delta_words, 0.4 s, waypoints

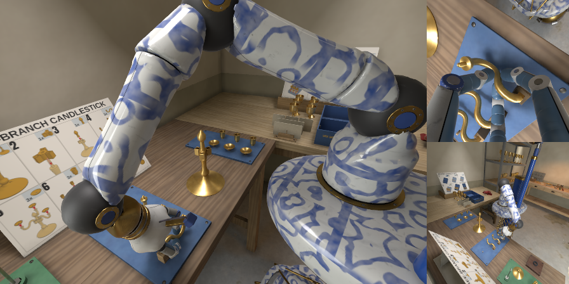R -118 429 303, 23 88 41, -45 47 -76, 12, tips 0 -14 146, 11 7 147, -12 7 147. Base. Camera 1274, -2 50 87, 100 5 0

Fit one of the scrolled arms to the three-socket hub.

R right 0 close 12t500506498i492495497m508495497 B500500500
